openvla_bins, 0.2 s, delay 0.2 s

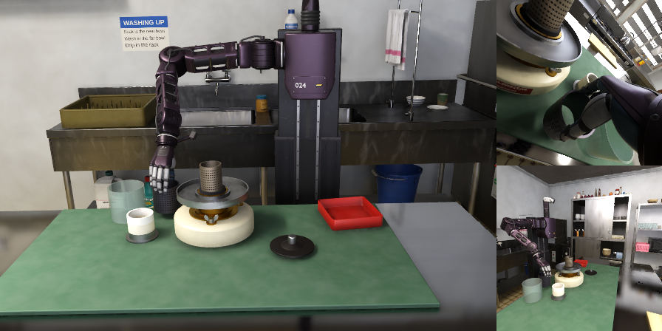R -241 58 1374, 2 95 32, -13 32 -94, 76, tips 13 -4 105, 17 85 106, 4 85 106, -11 82 102, -24 81 89. Base. Camera 601, -2 -95 -32

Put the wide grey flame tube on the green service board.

128 137 131 126 129 124 194 128 128 128 128 128 128 128 128 128 128 128 128 128 128 128 128 128 128
